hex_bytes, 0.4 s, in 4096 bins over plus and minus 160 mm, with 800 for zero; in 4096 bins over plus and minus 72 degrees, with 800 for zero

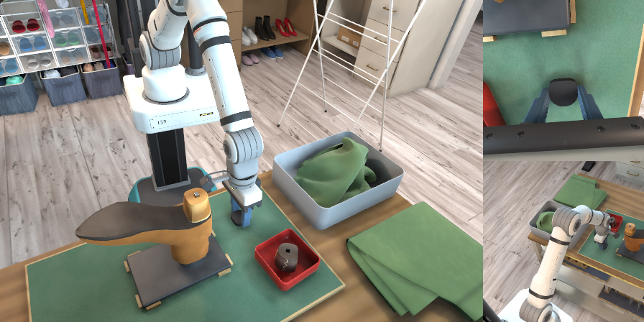R 19 651 559, 1 100 -1, -50 1 87, 42. Camera 679, 2 64 76, 100 -3 0

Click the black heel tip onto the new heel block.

81E7E84D2800800800C45
